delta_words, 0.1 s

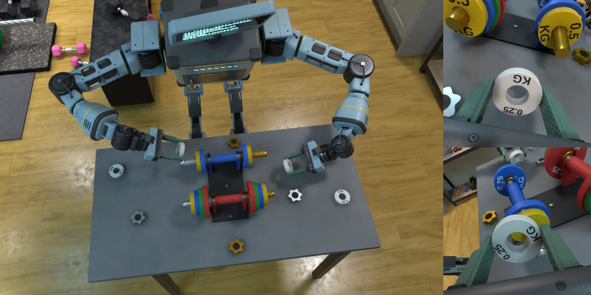R -190 1197 665, 88 47 2, -3 10 -99, 58. L 230 1277 632, -86 50 -11, -14 -1 99, 58. Base. Camera 2151, -2 87 49, 100 2 0

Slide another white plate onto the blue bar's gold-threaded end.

R left 12 down 17 near 8 tipnear 1 ccw 2 tipright 9 close 10 L left 15 up 6 away 17 tipnear 1 tipleft 9 close 10 B500500500
